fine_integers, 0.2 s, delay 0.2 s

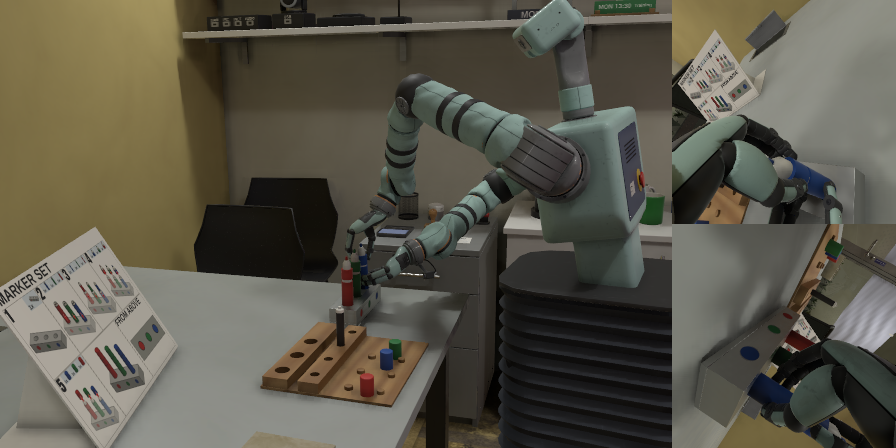R 530 49 66, 91 22 -34, -23 97 0, 20, tips 13 22 104, 20 54 105, 5 55 105. L 540 50 117, 0 1 -100, -56 -83 -1, 19, tips 13 -22 104, 20 -53 105, 5 -54 105. Base. Camera -231 1541 610, 48 -85 -24, -88 -48 -3
53021,4919,6636,-2260,19086,1606,2003,1285,2228,10404,1995,5445,10489,549,5537,10480,53997,5006,11743,-29990,9103,-20,1921,1304,-2210,10445,1995,-5337,10517,533,-5446,10541,0,0,0

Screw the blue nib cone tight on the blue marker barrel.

53065,4909,6630,-2269,19083,1596,530,1393,3639,9997,1879,4660,10249,579,5000,10273,54060,5201,11713,-26513,16775,67,375,1373,-3435,10165,1916,-4818,10361,508,-4812,10301,0,-7,0
